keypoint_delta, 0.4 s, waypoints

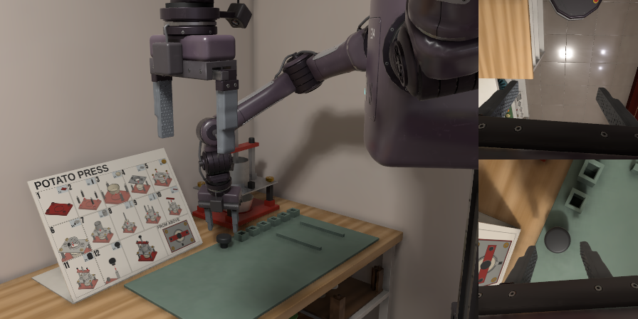R -51 539 1294, 5 97 23, 98 0 -22, 60. L -58 133 612, 0 100 0, 68 0 -73, 110. Base. Camera 615, 0 26 97, 100 1 0

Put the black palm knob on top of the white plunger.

R501541511499498501499499501 L500500500 B500500500
